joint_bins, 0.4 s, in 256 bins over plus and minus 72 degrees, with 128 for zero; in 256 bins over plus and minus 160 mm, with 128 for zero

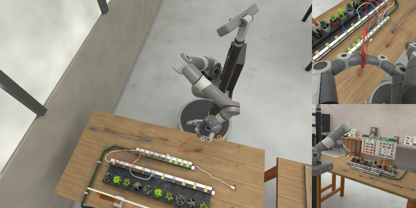R joints -49 48 84 122 121 -113 76, 38 537 282, 56 51 -66, 66 -75 -3, 5, tips 0 -17 158, 30 99 175, 0 12 160, -30 95 176. Torso joints 786. Base. Camera 54 1044 1547, 22 -45 -86, -95 -29 -9

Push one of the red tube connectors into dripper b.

130 153 118 132 68 137 121 0 128 128 128 128 128 128 128 128 128 128 128 128 128 128 128 128
